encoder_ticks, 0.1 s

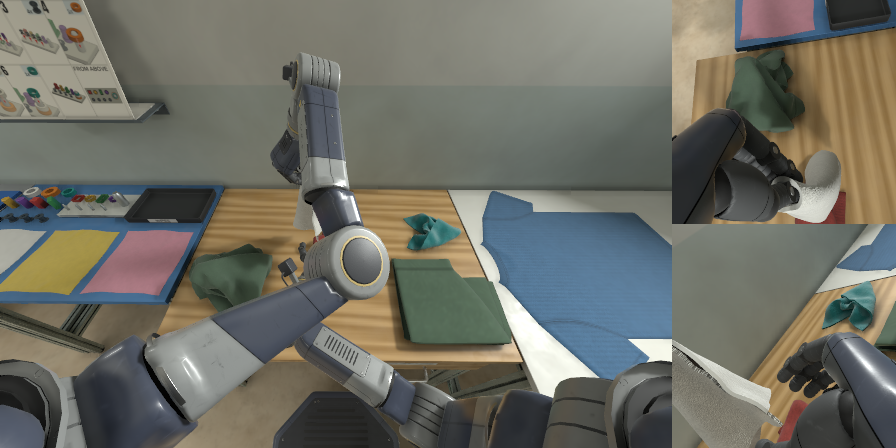R joints -49 16 -12 84 109 83 -23, 494 54 332, 89 32 -31, 34 -94 0, 55, tips 15 12 124, 21 82 126, 4 81 126, -13 82 122, -28 83 109. L joints -45 84 55 59 -84 -104 105, 607 90 483, 40 -25 -88, 30 -88 38, 0, tips 15 -41 125, 22 -50 126, 3 -49 126, -13 -47 122, -28 -49 109. Torso joints 647. Base. Head 0 49. Camera 112 0 846, 66 0 -75, 0 -100 0
1488,2227,1912,3003,3288,2987,1787,55,15,12,124,21,82,126,4,81,126,-13,82,122,-28,83,109,1538,3008,2672,2715,1095,860,3241,0,15,-41,125,22,-50,126,3,-49,126,-13,-47,122,-28,-49,109,647,0,0,2048,2049,2603

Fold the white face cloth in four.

1498,2237,1918,2986,3291,2969,1790,47,15,16,124,21,80,126,4,78,126,-13,78,122,-28,80,109,1538,3008,2672,2715,1095,860,3242,0,20,-78,105,19,-29,115,5,-38,120,-13,-47,122,-28,-50,109,647,0,0,2048,2048,2603
